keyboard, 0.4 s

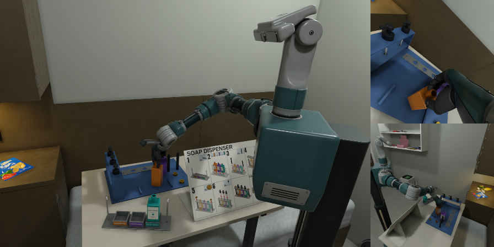R -113 612 1024, 1 100 1, -39 0 92, 19, tips 15 29 124, 23 62 125, 6 63 125, -10 40 66, -22 40 59. Base. Camera 741, 2 36 93, 100 -5 0

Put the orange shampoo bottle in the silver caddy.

> x18 thumb 1 8 -2 index 0 -4 -2 middle 0 -4 -2 ring 0 0 -2
